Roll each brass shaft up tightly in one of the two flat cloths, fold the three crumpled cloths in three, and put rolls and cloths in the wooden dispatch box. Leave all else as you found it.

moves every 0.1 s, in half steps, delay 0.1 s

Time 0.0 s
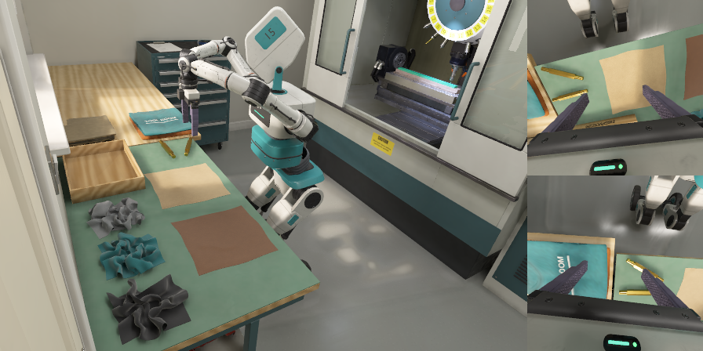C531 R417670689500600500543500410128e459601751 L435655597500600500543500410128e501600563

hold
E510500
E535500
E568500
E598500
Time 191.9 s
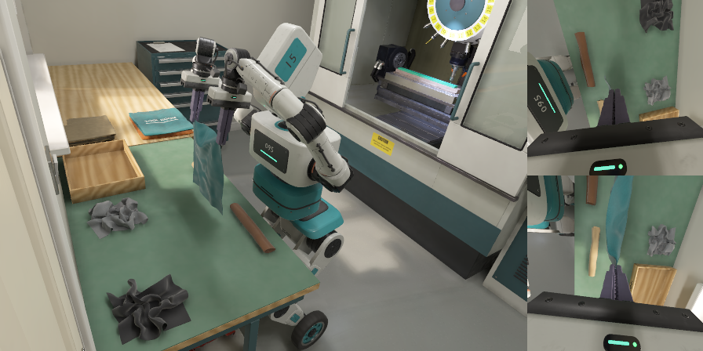C531 R444633566485598491415482451002e444605635 L474628513485598491415482451002e534587468

hold
hold
hold
R496504499 L497504498e504498501
R490508497 L491508495
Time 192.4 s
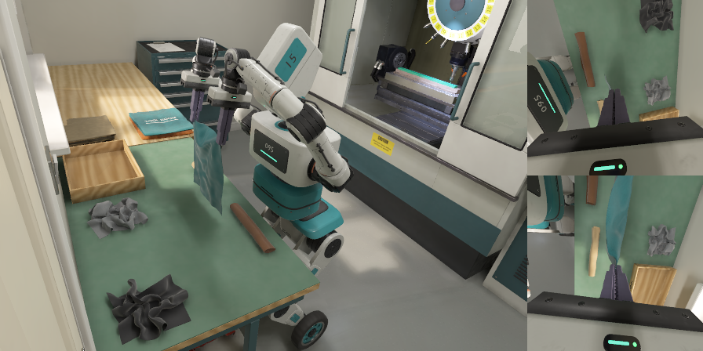C531 R444633566485598491415482451002e444605635 L474628513485598491415482451002e534587468

R481514493 L483512492
R473520489 L474520488
R467526487 L468526483
R464530487 L466530481
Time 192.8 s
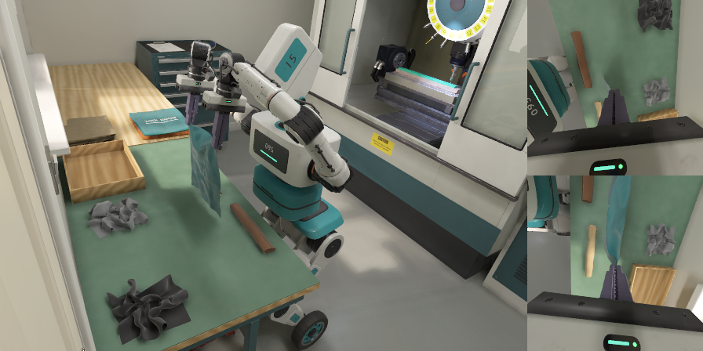C531 R439637564485598491415483451002e442607635 L470632510485598491415483451002e532589468

R464532485 L465532483
R465532483500500500500e492510497 L466534481501500498500
R464534485501500498500e492508497 L468534483
R467534484 L468534483
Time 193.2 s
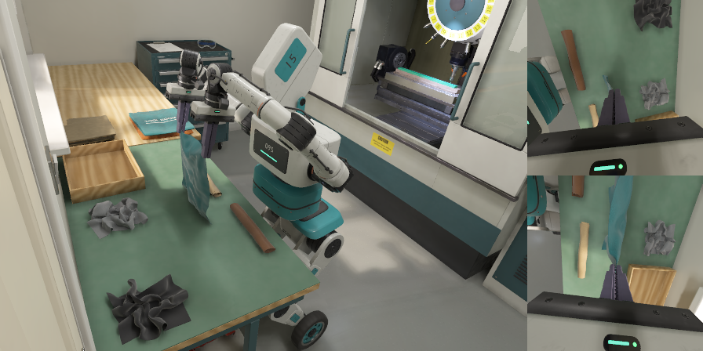C531 R431644561486599492414483451002e440610634 L462639506486599491415484450002e528593466

R467534484 L468534483
R467534484500500500500 L468534483501500498500e486516499
R468534486 L467536484
R471534485 L468536483
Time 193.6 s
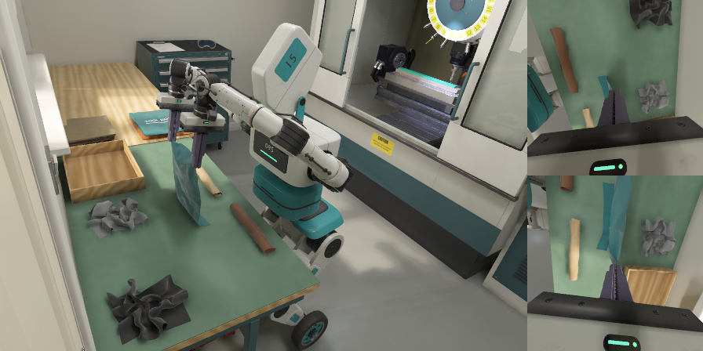C531 R424652557486599492414485451002e437613632 L455647502487599492415485450002e524597466

R471534485501500498500 L468536483
R471536485 L469536484
R471536485 L469536484501500498500
R471536485 L469536484
